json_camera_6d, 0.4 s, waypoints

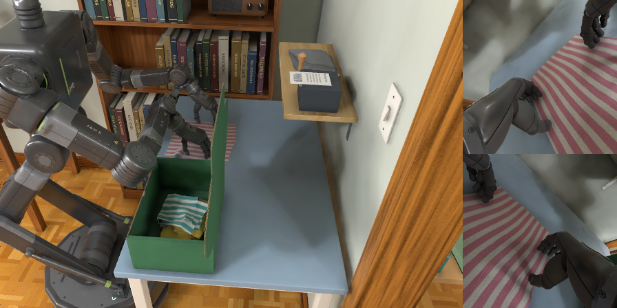R -127 -6 1368, 0 78 62, 100 -1 1, 55, tips 15 12 124, 21 82 125, 4 82 125, -13 82 122, -28 85 109. L -102 -131 1525, 1 79 62, -95 -18 24, 55, tips 15 -12 124, 21 -82 125, 4 -82 126, -12 -83 122, -28 -85 109. Base. Camera 1623, 1 -78 -62
{"right": {"position": [-0.127, -0.006, 1.368], "rotation": [-0.014, -0.623, 0.782, 1.000, -0.010, 0.010], "gripper": 0.055, "thumb": [0.015, 0.012, 0.124], "index": [0.021, 0.082, 0.125], "middle": [0.004, 0.082, 0.125], "ring": [-0.013, 0.082, 0.122], "little": [-0.028, 0.085, 0.109]}, "left": {"position": [-0.102, -0.131, 1.525], "rotation": [-0.298, 0.590, -0.751, -0.954, -0.178, 0.239], "gripper": 0.055, "thumb": [0.015, -0.012, 0.124], "index": [0.021, -0.082, 0.125], "middle": [0.004, -0.082, 0.126], "ring": [-0.012, -0.083, 0.122], "little": [-0.028, -0.085, 0.109]}, "base": [0.000, 0.000, 0.000]}

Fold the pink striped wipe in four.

{"right": {"position": [-0.128, -0.004, 1.370], "rotation": [-0.014, -0.620, 0.784, 1.000, -0.001, 0.018], "gripper": 0.051, "thumb": [0.016, 0.017, 0.124], "index": [0.021, 0.080, 0.125], "middle": [0.004, 0.081, 0.125], "ring": [-0.013, 0.077, 0.122], "little": [-0.028, 0.079, 0.109]}, "left": {"position": [-0.102, -0.129, 1.527], "rotation": [-0.293, 0.592, -0.751, -0.956, -0.183, 0.229], "gripper": 0.051, "thumb": [0.015, -0.016, 0.124], "index": [0.021, -0.080, 0.125], "middle": [0.004, -0.080, 0.126], "ring": [-0.012, -0.077, 0.122], "little": [-0.028, -0.079, 0.109]}, "base": [0.000, 0.000, 0.000]}
